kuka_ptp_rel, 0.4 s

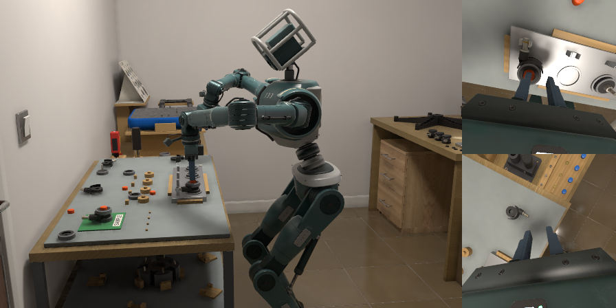R joints 124 69 -116 136 -99 96 114, 365 -317 174, 27 -32 -91, -76 -64 0, 30. L joints 101 47 -106 110 -85 81 62, 429 192 93, -1 0 -100, 0 -100 0, 31. Torso joints 339. Base. Camera 448 1873 585, -9 -97 -24, -99 10 -2

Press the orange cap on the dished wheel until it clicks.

R: PTP_REL {A1 -1.26, A2 -4.31, A3 -1.06, A4 -7.99, A5 4.20, A6 -1.33, A7 6.70}
R: GRIP(64.5)
L: PTP_REL {A1 2.62, A2 1.87, A3 1.32, A4 1.31, A5 2.23, A6 2.88, A7 -0.58}
